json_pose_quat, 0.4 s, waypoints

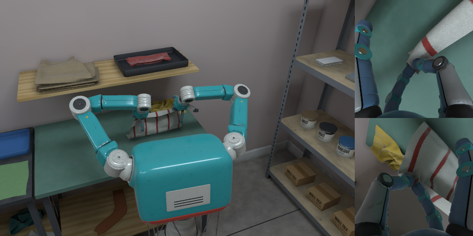R 473 -97 964, 63 9 -77, -14 99 0, 0, tips 0 -9 120, 75 0 122, 0 5 119, -76 0 122. L 440 127 968, 63 8 -77, 13 -99 1, 0, tips 0 6 120, 76 0 122, 0 -6 120, -76 0 122. Base. Camera -930 257 1858, 81 -20 -55, -24 -97 0
{"right": {"position": [0.473, -0.097, 0.964], "rotation": [0.336, -0.064, 0.939, 0.025], "gripper": 0.000, "thumb": [0.000, -0.009, 0.120], "index": [0.075, 0.000, 0.122], "middle": [0.000, 0.005, 0.119], "ring": [-0.076, 0.000, 0.122]}, "left": {"position": [0.440, 0.127, 0.968], "rotation": [0.018, -0.938, -0.063, -0.339], "gripper": 0.000, "thumb": [0.000, 0.006, 0.120], "index": [0.076, 0.000, 0.122], "middle": [0.000, -0.006, 0.120], "ring": [-0.076, 0.000, 0.122]}, "base": [0.000, 0.000, 0.000]}

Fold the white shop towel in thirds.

{"right": {"position": [0.431, -0.101, 0.922], "rotation": [0.248, -0.067, 0.966, 0.016], "thumb": [0.000, 0.001, 0.115], "middle": [0.000, -0.011, 0.109]}, "left": {"position": [0.398, 0.122, 0.926], "rotation": [0.014, -0.966, -0.065, -0.249], "thumb": [0.000, -0.004, 0.114], "index": [0.075, 0.000, 0.122], "middle": [0.000, 0.010, 0.109]}}
